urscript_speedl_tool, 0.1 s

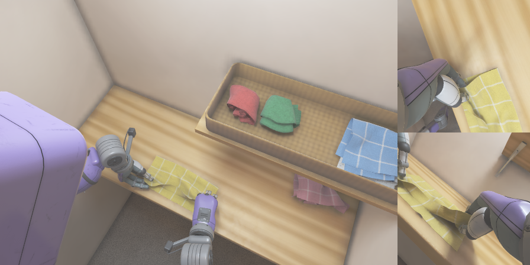R -29 924 265, 7 91 42, 16 -42 89, 0, tips 15 44 122, 21 55 125, 5 52 124, -12 49 122. L -210 920 347, 68 72 -17, 70 -70 -18, 0, tips 15 -43 122, 21 -55 125, 4 -54 124, -13 -51 122. Base. Camera 1748, -4 87 49, 100 5 0

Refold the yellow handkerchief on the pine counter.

speedl(in_tool([-0.004, 0.008, 0.004, -0.08, -0.06, 0.06]), a=5) # right
rq_move(255) # right
set_thumb([0.000, 0.000, 0.000]) # right
set_index([0.000, 0.000, 0.000]) # right
set_middle([0.000, 0.000, 0.000]) # right
set_ring([0.000, 0.000, 0.000]) # right
speedl(in_tool([0.005, 0.004, 0.003, -0.25, -0.11, 0.01]), a=5) # left
rq_move(255) # left
set_thumb([0.000, 0.000, 0.000]) # left
set_index([0.000, 0.000, 0.000]) # left
set_middle([0.000, 0.000, 0.000]) # left
set_ring([0.000, 0.000, 0.000]) # left
set_base([0.000, 0.000, 0.00])
